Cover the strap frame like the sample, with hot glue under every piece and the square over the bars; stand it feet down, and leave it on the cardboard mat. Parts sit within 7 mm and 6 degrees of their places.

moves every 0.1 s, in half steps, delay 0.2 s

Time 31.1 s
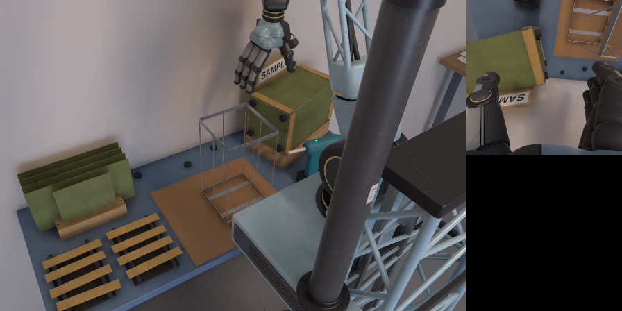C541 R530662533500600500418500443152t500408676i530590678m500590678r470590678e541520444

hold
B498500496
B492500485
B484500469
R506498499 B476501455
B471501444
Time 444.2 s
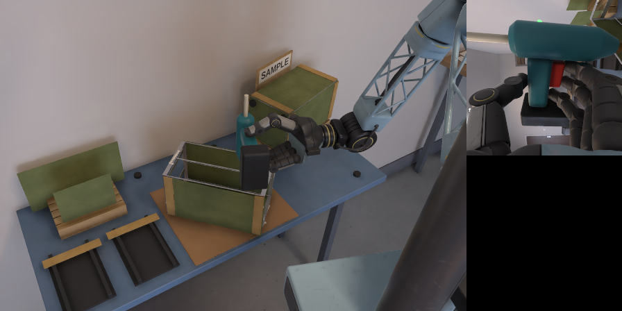C541 R519665450403501477503600492054t500461676i530539679m500539678r470517679e616557439

R546508490r500489496
R516502497500496500500r500488496
hold
hold
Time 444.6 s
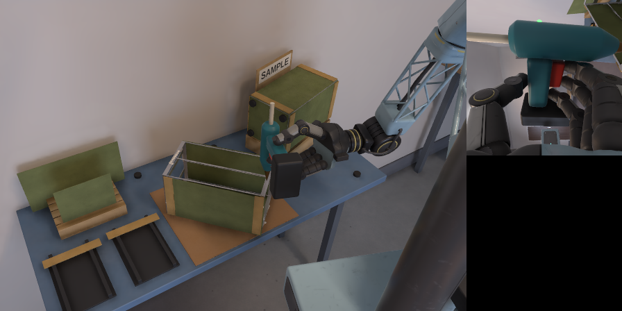C541 R533668447404500472503600492054t500461676i530539679m500539678r470517679e623558437

R500502500t500510498i500493499m500494499r500487495
R499504503t500519495i500488498m500490498r500483493
R504502518t500527492i500484497m500485497r500479491
R507498534r500478491
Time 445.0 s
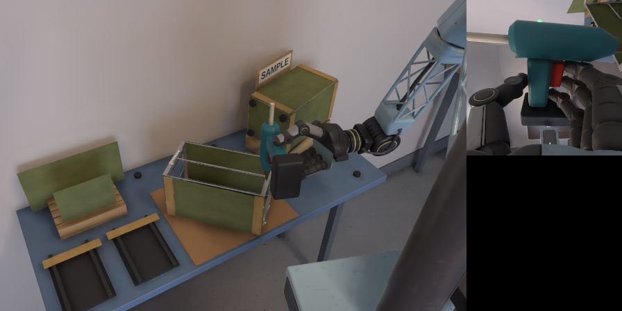C541 R533668447404500471503600492054t500462676i530539679m500538678r470517679e623558438

R508498542m500488498r500476490
R507498545i500489497m500491498r500475489
R507498545
R507498541
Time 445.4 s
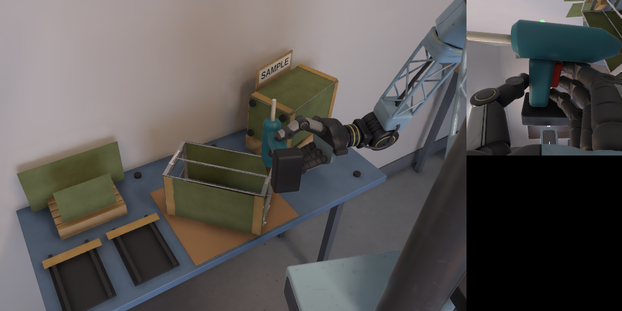C541 R535668456404500471503600492046t500464675i530535678m500534678r470518679e623560439

R504498524
hold
hold
hold
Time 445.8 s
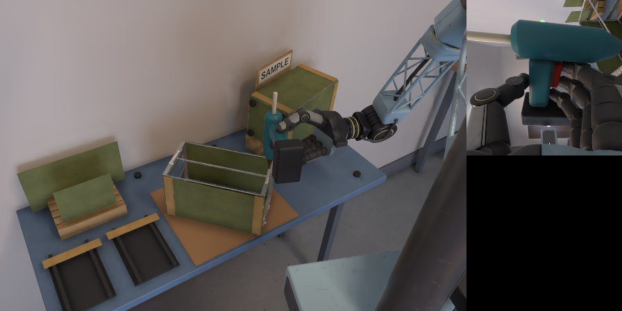C541 R536668462404500471503600492046t500464675i530535678m500534678r470518679e623562441

R502496499t500521493i500491498m500492498r500479491
R502492499t500517496i500493499m500495499r500481493
R499480498t500514496i500495499m500496499r500483493
R502470499504504498500t500511497i500495499m500497499
R520484506523518487500t500510498r500484494
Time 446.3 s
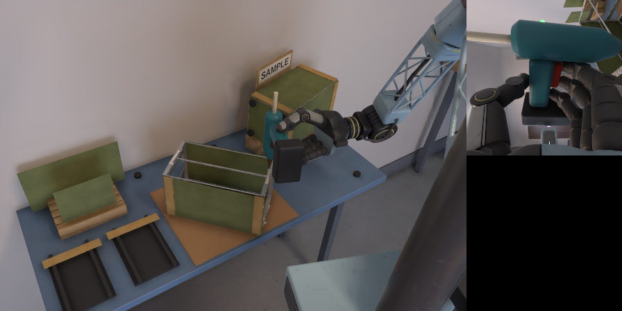C541 R536668461404500471503600492047t500464675i530536678m500535678r470519679e623561440

R541506517545534478500t500509498i500494499r500485494
R560528530552542474500t500509498m500495499r500486495
R570546547552542474500i500494499m500496499r500485494
R574560567552540474500t500509498
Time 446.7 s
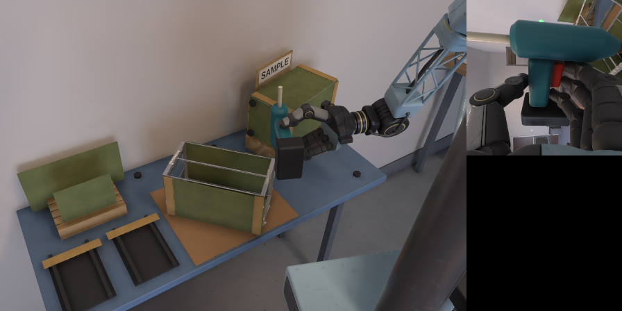C541 R541667464402515490514598513051t500463676i530538678m500537678r470518679e626549428

R576568580550538475500t500508498i500494499
R570572587548536474500e532534518
R565574589546536475500i500494499e529546531
R554572585544534476500r500486495e525554537
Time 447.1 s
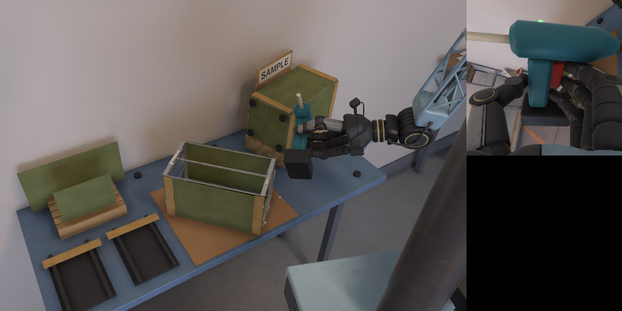C541 R555679478407528522535585538053t500462676i530538678m500538678r470517679e632550426

R546568578541534475500e520562539
R536562565541532475500e494560549
R526554548541532475500e478560554
R518550536540532473500
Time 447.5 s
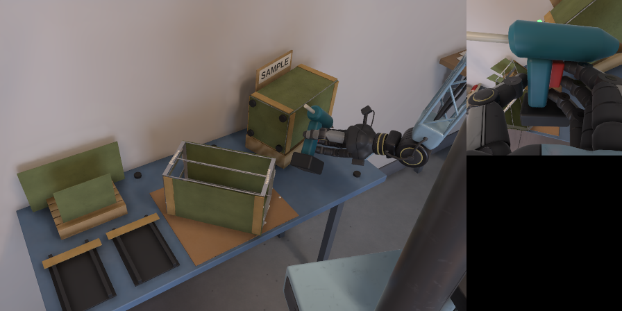C541 R567694497421531554559562552053t500461676i530538678m500538678r470516678e638562434

R511546515541534470500
R505540496541532470500
R500538485540532471500
R496540477536528473500
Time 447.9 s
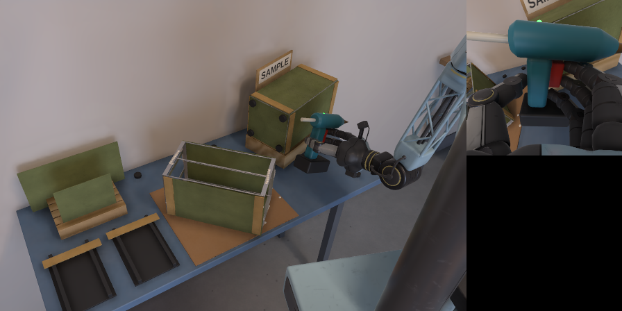C541 R573707505445522580583528549054t500460676i530538678m500538678r470516678e633580448

R497544473531524477500m500497500r500489496
R495542480518514487500
R497538493
R499530498
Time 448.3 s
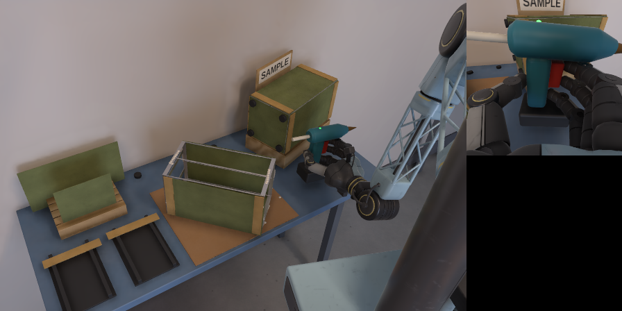C541 R573714502463511592593503537055t500460676i530538678m500538678r470515678e629596457

R500526500502500499500t500508499i500496499r500493497
R500516500t500502500i500499500m500499500r500498499
R500508500t500500499i500501500m500501500r500501500
Rt500500499
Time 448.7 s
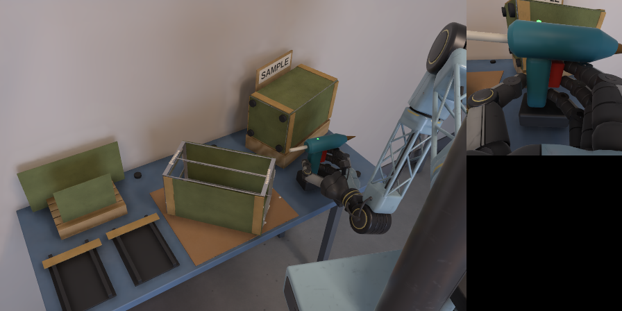C541 R573722501465509593594500535055t500459676i530538678m500538678r470515678e628607460

Rt500501500i500501500m500501500r500501500
Rt500501500i500501500r500501500
Rt500498500i500503500m500503500r500504500
Rt500494500i500507500m500507500r500509500
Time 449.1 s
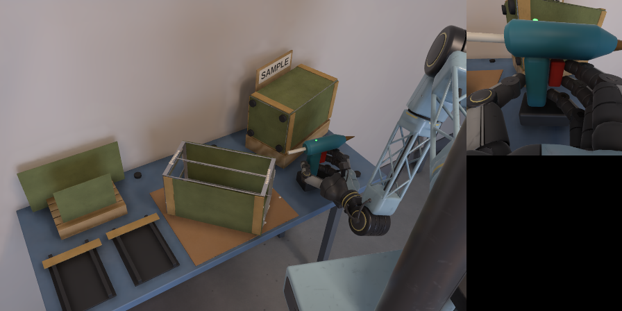C541 R573723501465509593594499535060t500457676i530540678m500540678r470516678e628608461

R502500499t500489500i500509500m500511500r500515500
R502502499t500491500i500507500m500507500r500517500
R504504498t500496500i500503500m500503500r500516500
R504504494t500501500i500499500m500499500r500514500
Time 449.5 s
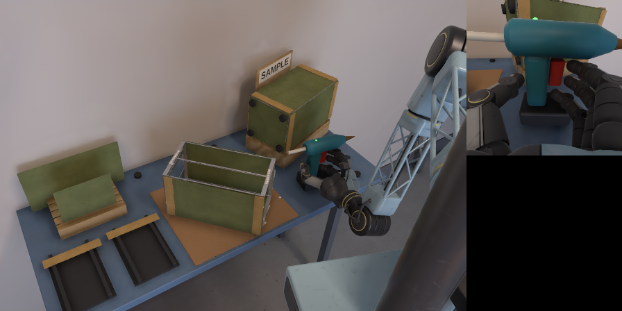C541 R573723501465509593594499535074t500450676i530547678m500548678r470527678e628608460

R508502483i500498500m500498500r500512500e520510495
R514500463t500503500m500497500e553520485
R521498444m500498500e560524482
R525494425t500502500
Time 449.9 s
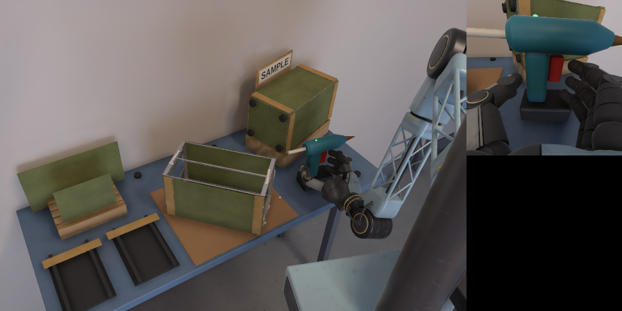C541 R574724498465509593594499535076t500449676i530548678m500548678r470544678e630609460

R520484423500496500500t500502500i500498500m500498500r500497500e532502488
R507462448495488498500t500505500i500494500m500494500r500493500e525454478
R496446476490480493500t500508500i500491500m500491500r500490500e507398473
R483438488488476492500t500511500i500489500m500489500r500488500
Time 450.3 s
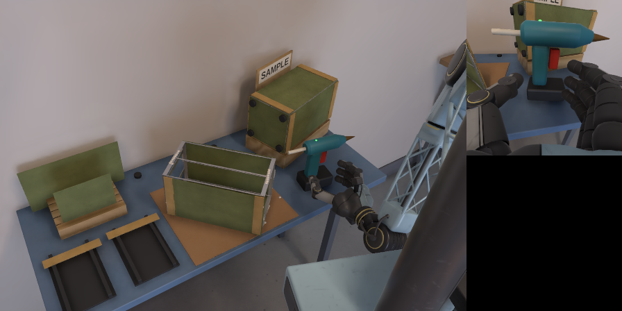C541 R579721483463510593593499537072t500451676i530547678m500546678r470545678e640612457

R473436493487476495500t500512500i500488500m500489500r500488500
R467436495486476498500t500512500i500488500m500488500r500488500
R464436494485476500500t500512500i500488500m500488500r500488500
R458436495485476500500t500512500i500488500m500488500r500488500
